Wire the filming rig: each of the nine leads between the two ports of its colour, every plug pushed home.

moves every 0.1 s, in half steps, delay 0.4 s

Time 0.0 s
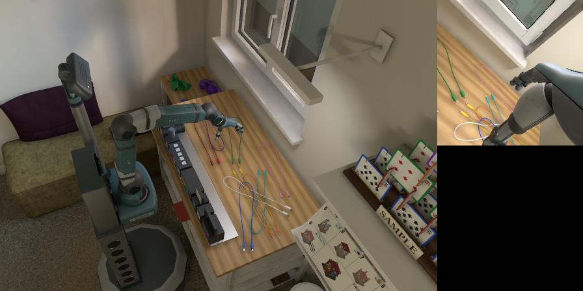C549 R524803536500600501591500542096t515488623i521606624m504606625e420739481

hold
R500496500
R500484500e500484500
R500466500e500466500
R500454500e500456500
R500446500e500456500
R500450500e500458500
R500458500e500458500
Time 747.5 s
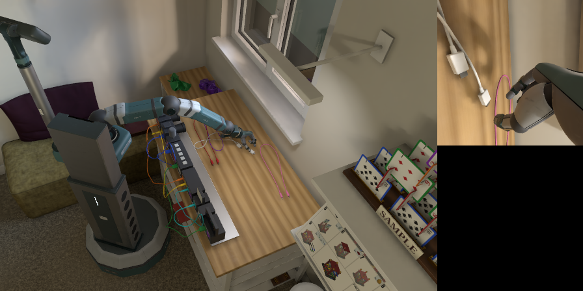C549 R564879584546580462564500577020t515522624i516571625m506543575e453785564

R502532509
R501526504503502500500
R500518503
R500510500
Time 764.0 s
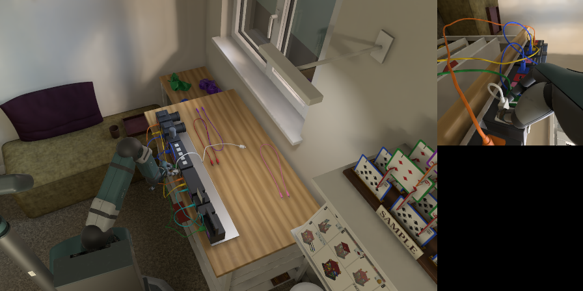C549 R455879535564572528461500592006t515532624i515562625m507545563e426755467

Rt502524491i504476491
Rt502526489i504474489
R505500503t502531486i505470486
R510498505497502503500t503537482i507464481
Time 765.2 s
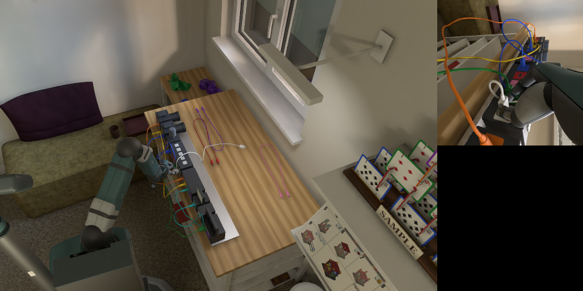C549 R457878536562575524463501593004t518535624i516562625m507545563e426754466

hold
R512502505
R511502506
R510502505502500499500
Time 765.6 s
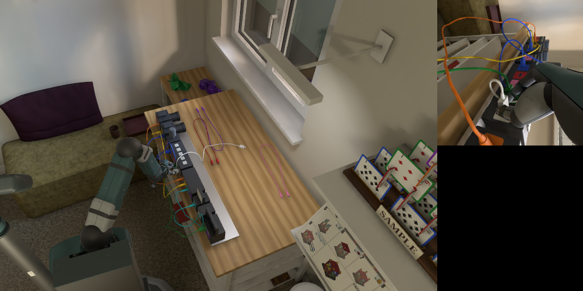C549 R457878536562575524463501593004t519535623i515563625m507545563e427754466

hold
hold
R517500504494500500500
R521498503489498496500
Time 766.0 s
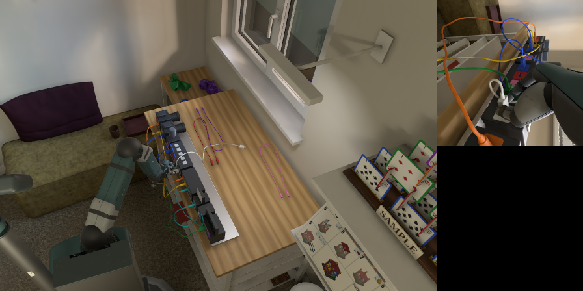C549 R457878536562575524463501593004t520535623i515562625m507545563e427754466

R523500501492498497500
R521502503
R522502504
R524502506
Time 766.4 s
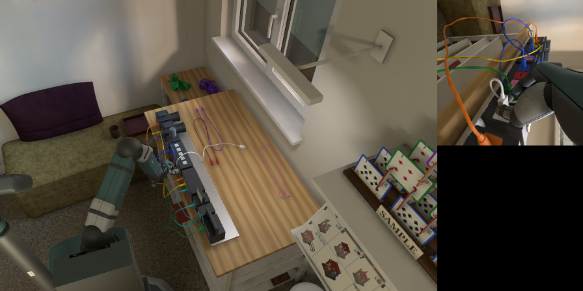C549 R457878536562575522462504592003t521536623i515563625m507545563e427754466

hold
hold
R512504505
R504504505502500499500
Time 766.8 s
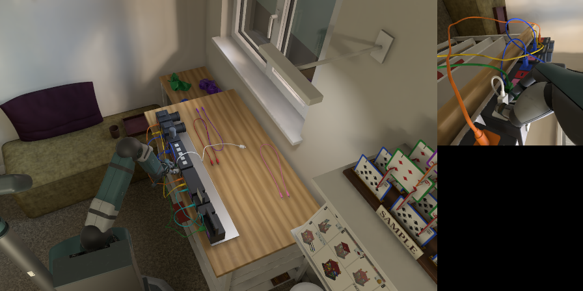C549 R458877536563575521461507592002t524538622i515564625m507545563e427753465

R504504505
hold
hold
R505502503500500500500
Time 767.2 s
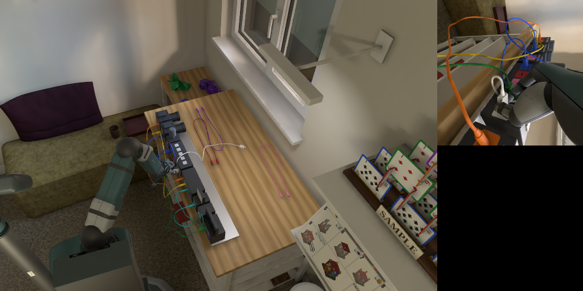C549 R458877536563575521461507592002t524538622i515564625m507545563e427754465

R501504502
R498504501
R498504501
hold
hold
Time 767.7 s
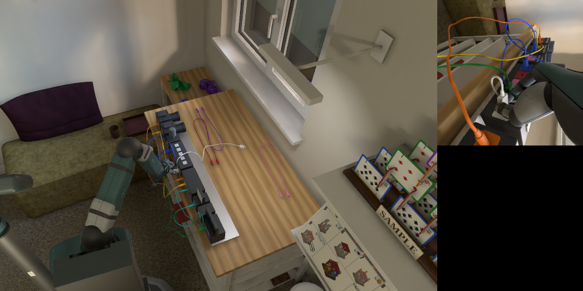C549 R458878536563575521460507592002t524538622i515564625m507545563e427754465

Rt497529487i507466484
R498504501502500499500t495522492i505472489m500500499
R500504500503498497500t495517494i504478492
R500504500505496493500t494515496i503481494
R499504498509494486500t495513496i503483495
